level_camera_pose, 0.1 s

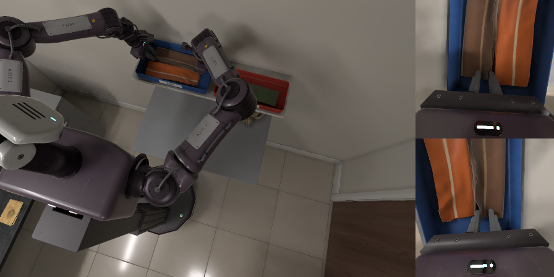R -32 906 610, -15 96 25, 27 -21 94, 18. L -256 907 672, 35 93 11, -27 21 -94, 18. Base. Camera 2041, 0 96 28, 100 0 0
R492727403485596525527479594018 L436727418535593511473521406018 B500500500

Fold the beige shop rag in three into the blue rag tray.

R492725402 L436725417
